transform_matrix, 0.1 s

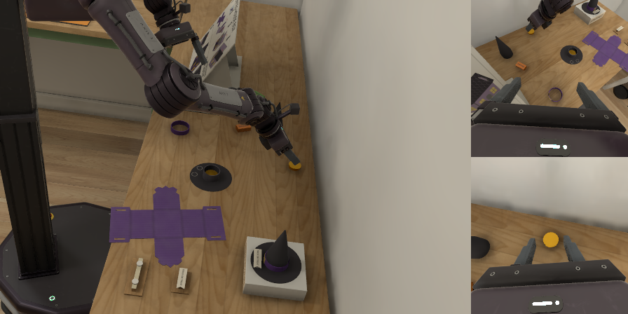R 632 -257 53, 65 -4 -76, -6 -100 0, 54. L 375 4 204, 34 -62 -71, -88 -48 0, 110. Base. Camera 2 -1275 965, 32 71 -63, 94 -30 13
right matrix: 0.754 -0.059 0.654 0.632 -0.045 -0.998 -0.039 -0.257 0.655 0.000 -0.755 0.053; gripper: 0.054
left matrix: 0.342 -0.876 0.340 0.375 -0.618 -0.482 -0.621 0.004 0.708 0.002 -0.706 0.204; gripper: 0.110
base: 0.000 0.000 0.000

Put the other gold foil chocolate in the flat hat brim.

right matrix: 0.753 -0.061 0.655 0.632 -0.045 -0.998 -0.041 -0.258 0.657 0.001 -0.754 0.054
left matrix: 0.342 -0.876 0.340 0.375 -0.619 -0.482 -0.620 0.003 0.707 0.002 -0.707 0.204
